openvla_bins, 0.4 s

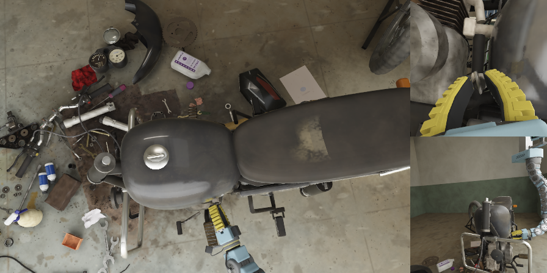R 35 261 1257, -40 -86 32, -37 -17 -91, 21. Base. Camera 1740, 0 -24 -97

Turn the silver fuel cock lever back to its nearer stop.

128 128 128 128 128 127 0 128 128 128
